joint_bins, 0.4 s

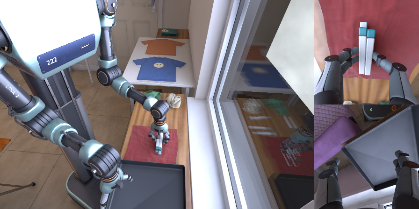R joints -1 -11 99 -11 -98 -92, 411 -180 142, 0 0 -100, 0 100 0, 126, tips 0 -75 146, 12 74 147, -12 74 147. L joints -4 -8 84 -8 -80 26, 384 188 42, 0 0 -100, -90 -43 0, 27, tips 0 21 145, 12 -24 146, -12 -24 147. Torso joints 851. Base. Camera 687 -346 846, -38 64 -66, 85 52 1

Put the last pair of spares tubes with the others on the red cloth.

128 128 128 128 128 128 255 128 128 128 128 128 128 128 128 128 128 129 125 131 131 130 26 128 128 128 128 128 128 128 128 128 128 128 128 128
